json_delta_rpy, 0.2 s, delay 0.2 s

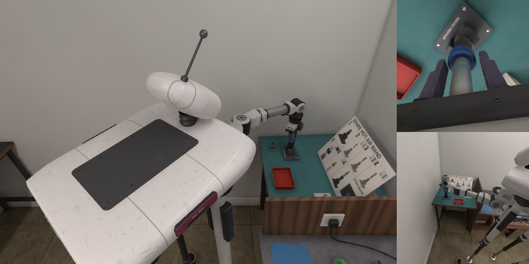R 923 11 128, 0 0 -100, 100 5 0, 48. Base. Camera -225 -500 1154, 51 60 -62, 70 -71 -11

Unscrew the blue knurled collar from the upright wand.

{"arm": {"rotation": {"roll": 0.0, "pitch": 0.0, "yaw": -25.7}}}
